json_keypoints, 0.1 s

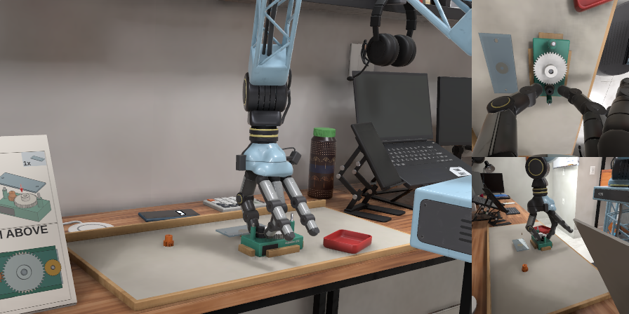R 620 16 73, -5 1 -100, -98 18 5, 28, tips 0 -27 176, 30 125 157, 0 24 178, -30 123 159. Base. Camera -203 962 422, 68 -71 -16, -72 -70 5
{"arm": {"points": [626.2, 14.8, 192.8, 643.7, 11.5, 71.7, 596.5, 20.1, 74.2], "thumb": [0.0, -27.1, 175.9], "index": [30.3, 125.0, 156.8], "middle": [0.0, 24.3, 178.0], "ring": [-30.3, 122.8, 158.8]}, "base": [0.0, 0.0, 0.000]}

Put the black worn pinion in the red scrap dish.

{"arm": {"points": [626.2, 15.0, 193.1, 638.7, 12.6, 72.3, 601.6, 19.4, 74.2], "thumb": [0.0, -20.1, 175.9], "index": [30.3, 125.0, 157.0], "middle": [0.0, 19.3, 178.0], "ring": [-30.3, 125.0, 156.9]}, "base": [0.1, 0.0, 0.000]}
